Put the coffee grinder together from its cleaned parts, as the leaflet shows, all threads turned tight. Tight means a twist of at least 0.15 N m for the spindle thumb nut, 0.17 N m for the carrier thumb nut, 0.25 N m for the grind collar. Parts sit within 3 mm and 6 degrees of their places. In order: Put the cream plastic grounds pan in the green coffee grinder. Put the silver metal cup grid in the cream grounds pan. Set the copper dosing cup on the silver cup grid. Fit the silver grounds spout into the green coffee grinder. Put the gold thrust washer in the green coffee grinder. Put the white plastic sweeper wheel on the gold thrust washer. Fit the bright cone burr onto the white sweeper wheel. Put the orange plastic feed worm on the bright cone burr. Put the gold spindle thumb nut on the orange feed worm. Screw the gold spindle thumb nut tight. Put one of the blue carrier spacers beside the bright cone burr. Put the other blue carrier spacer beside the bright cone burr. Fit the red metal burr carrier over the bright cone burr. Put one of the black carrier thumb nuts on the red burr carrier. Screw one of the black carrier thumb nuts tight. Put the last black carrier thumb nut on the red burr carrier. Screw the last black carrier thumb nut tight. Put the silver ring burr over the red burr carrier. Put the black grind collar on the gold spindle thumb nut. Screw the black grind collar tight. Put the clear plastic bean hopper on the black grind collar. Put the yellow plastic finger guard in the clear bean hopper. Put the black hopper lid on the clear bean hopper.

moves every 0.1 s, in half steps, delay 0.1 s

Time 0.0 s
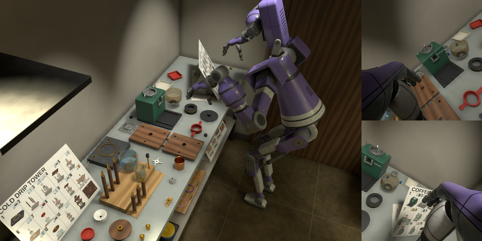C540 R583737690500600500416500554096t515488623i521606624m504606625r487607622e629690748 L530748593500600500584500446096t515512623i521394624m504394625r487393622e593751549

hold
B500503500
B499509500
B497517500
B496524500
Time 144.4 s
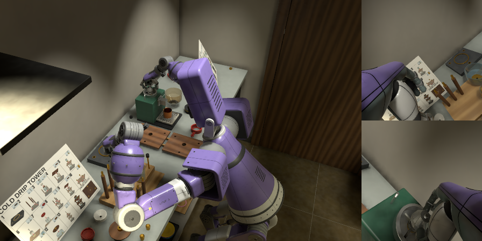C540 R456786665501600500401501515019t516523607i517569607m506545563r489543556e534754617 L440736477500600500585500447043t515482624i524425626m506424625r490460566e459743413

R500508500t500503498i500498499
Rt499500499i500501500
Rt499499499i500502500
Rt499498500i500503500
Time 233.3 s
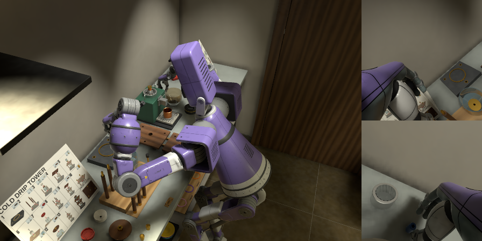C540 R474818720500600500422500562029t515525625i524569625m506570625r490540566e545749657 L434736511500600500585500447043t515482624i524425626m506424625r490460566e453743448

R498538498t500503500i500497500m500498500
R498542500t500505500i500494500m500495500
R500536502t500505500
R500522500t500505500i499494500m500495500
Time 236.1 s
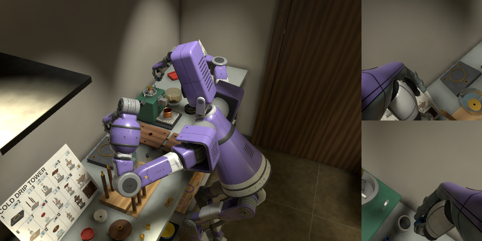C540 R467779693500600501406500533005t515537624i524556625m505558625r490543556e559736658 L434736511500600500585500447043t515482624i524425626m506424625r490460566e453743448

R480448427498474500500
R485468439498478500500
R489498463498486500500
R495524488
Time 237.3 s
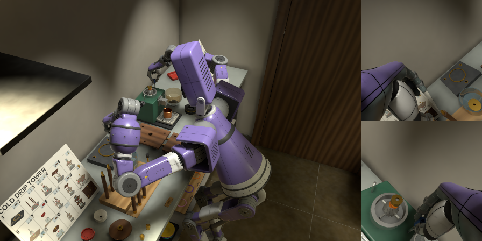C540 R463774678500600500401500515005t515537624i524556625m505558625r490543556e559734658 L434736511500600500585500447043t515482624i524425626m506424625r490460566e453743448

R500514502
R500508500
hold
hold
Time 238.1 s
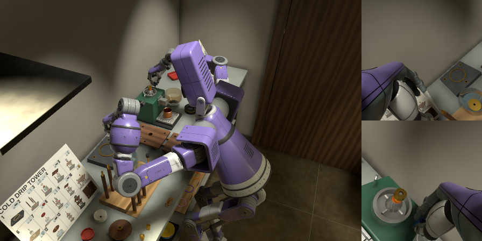C540 R463782679500600500401500515005t515536624i524556625m505558625r490543556e559736658 L434736511500600500585500447043t515482624i524425626m506424625r490460566e453743448

R500526500
R500518500t501514495i498492497m500494497
Rt500505499i499497499m500498499
Rt500499500i500501500m500501500
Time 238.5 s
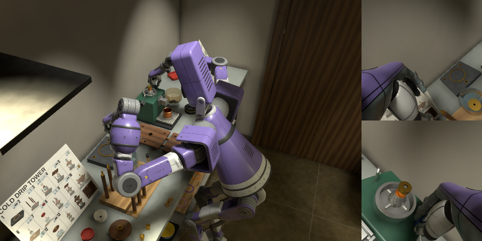C540 R463785679500600500401500515006t515536624i524556625m505558625r490543556e559737658 L434736511500600500585500447043t515482624i524425626m506424625r490460566e453743448

R500502500t500499500i500502500m500501500
Rt500499500i500502500m500502500
Rt500498500i500502500m500503500
Rt501495500i500507500m500506500r500499502
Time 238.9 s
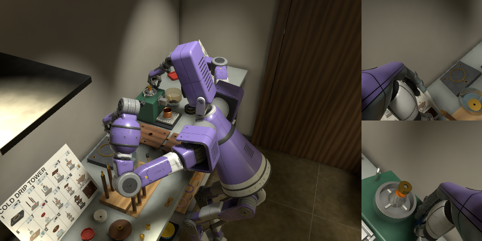C540 R463785679500600500401500515011t514534624i524558626m505561625r490543556e559737658 L434736511500600500585500447043t515482624i524425626m506424625r490460566e453743448

Rt501495500r500499505
Rm501502501r500497506
Rt500499500r500498506
R500496500m501499500r500499505
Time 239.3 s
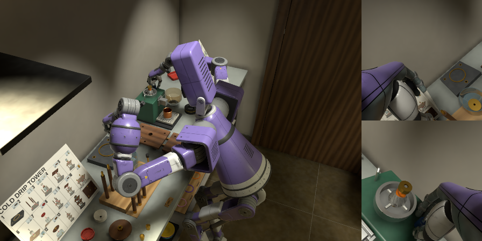C540 R463785679500600500401500515020t515529624i524564626m506565626r490540562e559737658 L434736511500600500585500447043t515482624i524425626m506424625r490460566e453743448

R500474500r500500504
R500452500
R500436500
R500434500
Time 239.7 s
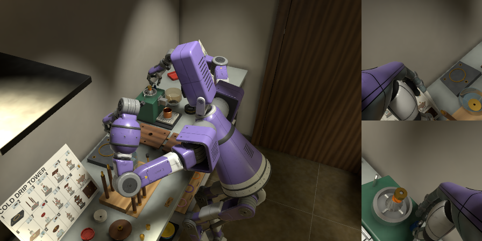C540 R464776679499600500401500515020t515529624i524565626m507564625r490540566e559736658 L434736511500600500585500447043t515482624i524425626m506424625r490460566e453743448

R498440500e494478497
R500454500
R500476500
R500492500
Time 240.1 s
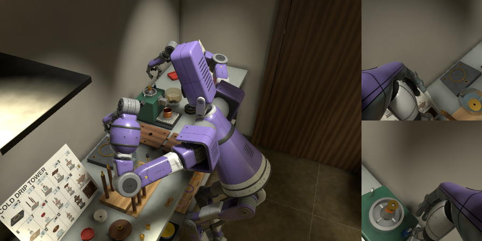C540 R463766679500600500401500515020t515529624i524565626m507564625r490540566e558732658 L434736511500600500585500447043t515482624i524425626m506424625r490460566e453743448

hold
hold
R501522514498496496500t500498500i500502500m500503500
R504548528496492494500
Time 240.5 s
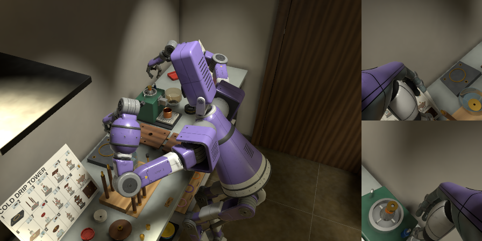C540 R464769680501600498401502513022t515528624i524565626m507565625r490540566e557733658 L434736511500600500585500447043t515482624i524425626m506424625r490460566e453743448

R507572542493490493500t500498500
R508582549493488491500
R508592549493486491500
R506596546493486491500
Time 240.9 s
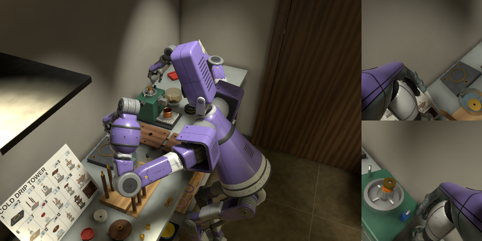C540 R466788690509599493400509503025t515527624i524567626m507567625r490540566e550737658 L434736511500600500585500447043t515482624i524425626m506424625r490460566e453743448

R503598532493488491500
R501602516495490492500e447532494
R500600506498494494500
R500588502500498498500
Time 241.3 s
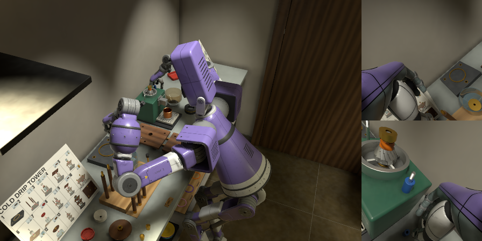C540 R466806694514599490401514497025t515527624i524567626m507567625r490540566e539745656 L434736512500600500585500447043t515482624i524425626m506424625r490460566e453743448

R502572500
R500548500
R500524500
R500508500
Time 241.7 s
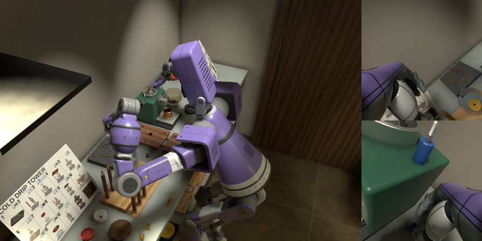C540 R466818693514598490401514497025t515527624i524567626m507567625r490540566e537750655 L434736512500600500585500447043t515482624i524425626m506424625r490460566e453743448

hold
hold
R500518500
R500538500t500504500i500496500m500498500
R500544500t500506500i500494500m500495500
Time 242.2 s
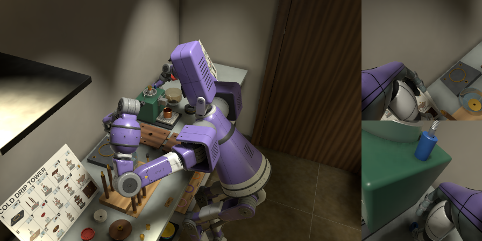C540 R466821693514598490401514497025t515527624i524567626m507567625r490540566e536753654 L434736511500600500585500447043t515482624i524425626m506424625r490460566e453743448

R500538500i500494500
R500522500t500505500i500494500m500495500
Rt500505500i500494500m500495500
Rt500505500i500494500m500495500
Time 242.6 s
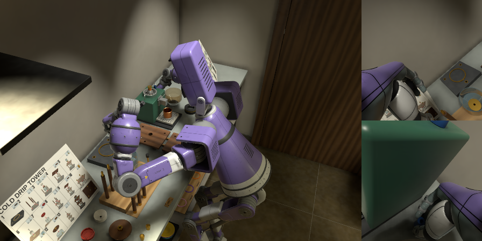C540 R466827694514599490401514497012t515533625i524560626m507561625r490540566e534756653 L434736511500600500585500447043t515482624i524425626m506424625r490460566e453743448

Rt500500499i500499499m500495500
Rt501506498i499496498m500498499
Rt502514495i498493497m499496497r500500498
Rt502521493i498490497m499494496r500500497
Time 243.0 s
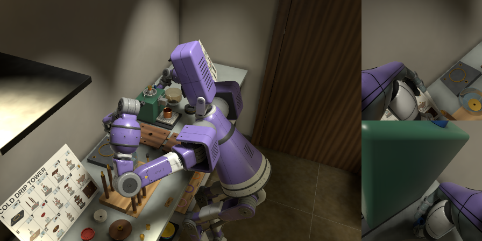C540 R466827694514599490401514497010t515533625i524558625m507558625r490540566e534756653 L434736511500600500585500447043t515482624i524425626m506424625r490460566e453743448

Rt501516495i498491497m499495497
R500496500t501513496m500494498r500500497
R500482500r500500497
R500462500m500494497
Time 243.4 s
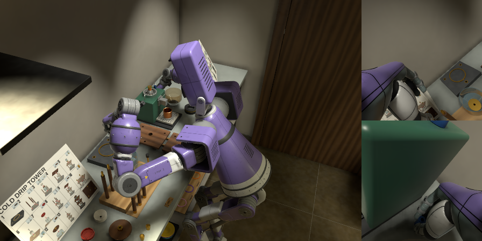C540 R466826693514599490401514497006t515537624i524557626m506559625r490540562e535755654 L434736511500600500585500447043t515482624i524425626m506424625r490460566e453743448

R500434500r500500497
R500414500e523452512
R500400500e521444510
R500396500t500512496r500501498
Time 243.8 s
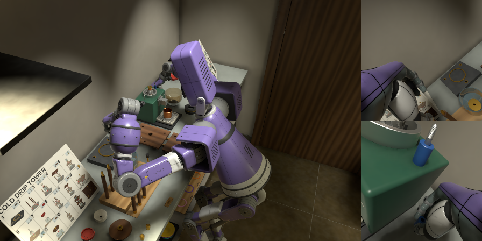C540 R466808694514599491401514497006t515537624i524557626m506559625r490540559e539745656 L434736511500600500585500447043t515482624i524425626m506424625r490460566e453743448

R500394500500502500500
R500396500500504502500t501514495i498490497m500493497r500501498
R500394500498506502500t501512496i498492497m500494497r500501499
R500394498498506502500
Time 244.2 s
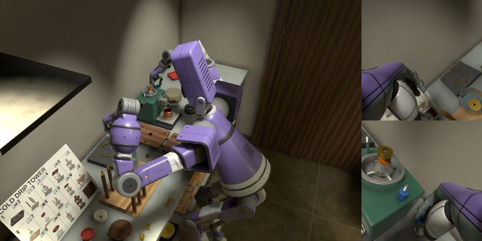C540 R466785694512599490401512500006t515537624i524557626m506559625r490542557e542737657 L434736511500600500585500447043t515482624i524425626m506424625r490460566e453743448

R497396488500506502500t501513496i498491497m500493497r500501499
R492402477500506502500t500512496i498492497m500494497e508458495
R484414453500508502500
R474436430500508502500
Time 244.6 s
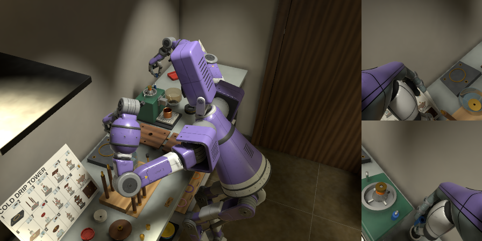C540 R465766690510599490401511504006t515536624i524557626m506559625r490543556e545729656 L434736512500600500585500447043t515482624i524425626m506424625r490460566e453743448

R469462414500506502500t501513495i498492497m500493497
R464484405498506502500t501515495i498491497
R464494401498506502500t502517494i498490496m500492496
R464500401500506502500t502518493i498489496m500491496e494492499
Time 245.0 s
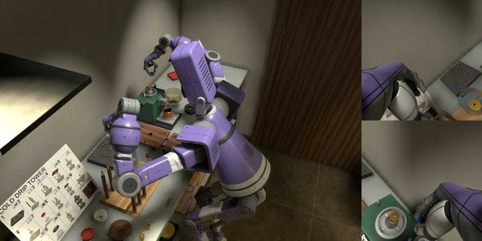C540 R458759670508599489401509509006t514537624i524557626m506559625r490543556e547727656 L434736511500600500585500447043t515482624i524425626m506424625r490460566e453743448

R464508401500506502500e490490497
R466518406498506502500e486494497
R477540436498504502500e490502499
R489560469
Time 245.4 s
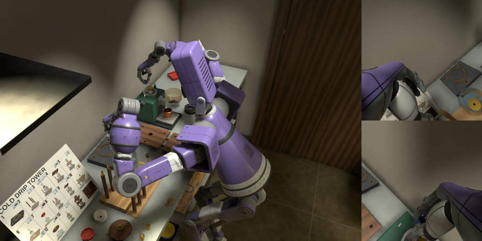C540 R450763649507599490401508514005t515537624i525556626m507559625r490543556e544726656 L434736511500600500585500447043t515482624i524425626m506424625r490460566e453743448

R497560490498502500500
R500546498t501511497i497492497m499493497r500501500
R500526500
hold
